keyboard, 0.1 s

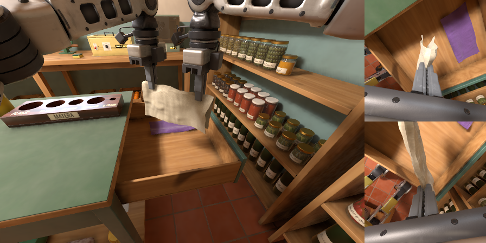R 49 161 350, 0 100 0, 51 -1 86, 2. L -98 162 436, 0 100 0, 51 0 86, 2. Base. Head 3 36. Camera 1113, 0 58 81, 100 0 0

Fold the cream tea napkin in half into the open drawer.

R> x2 L> x2
